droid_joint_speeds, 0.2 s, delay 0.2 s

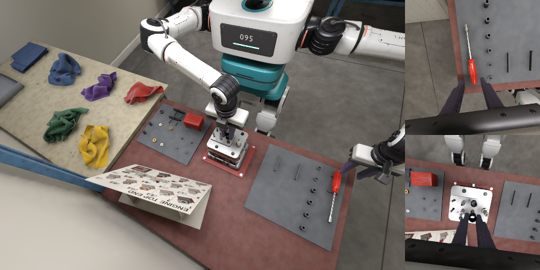R joints 111 2 -102 82 -68 82 76, 432 54 229, 0 0 -100, 0 100 0, 19. L joints 76 94 -84 107 89 -83 -165, 342 507 122, 0 0 -100, 5 -100 0, 44. Torso joints 380. Base. Camera 724 209 866, -35 -34 -88, -47 87 -15

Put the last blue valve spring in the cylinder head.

[-0.12, -0.01, -0.09, 0.05, -0.11, -0.14, 0.04, 1.00, 0.00, 0.00, 0.00, 0.00, 0.00, 0.00, 0.00, 0.66, 0.000, 0.000, 0.000, 0.00]
